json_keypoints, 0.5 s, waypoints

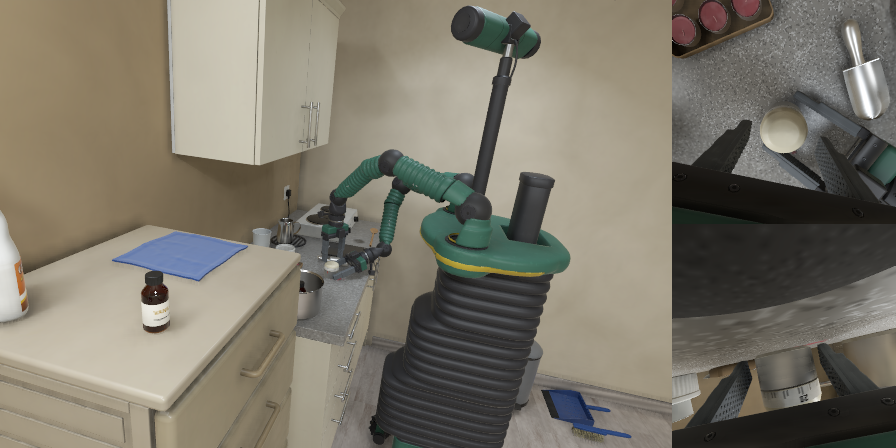R 541 -67 17, 75 57 -34, -61 79 0, 79. L 545 -64 90, 0 0 -100, -56 -83 0, 76. Base. Camera 224 1412 723, 20 -93 -31, -97 -24 10
{"right": {"points": [451.6, -136.1, 58.2, 571.1, -106.5, 17.2, 510.8, -28.0, 17.2]}, "left": {"points": [544.6, -64.0, 209.7, 517.6, -103.7, 89.7, 571.7, -24.5, 89.7]}, "base": [0.0, 0.0, 0.000]}

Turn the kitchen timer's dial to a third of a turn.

{"right": {"points": [449.7, -133.7, 58.7, 561.8, -95.1, 17.7, 517.8, -36.9, 17.3]}, "left": {"points": [543.7, -63.6, 177.6, 517.6, -102.1, 57.7, 570.1, -25.5, 57.6]}, "base": [0.0, 0.1, 0.000]}
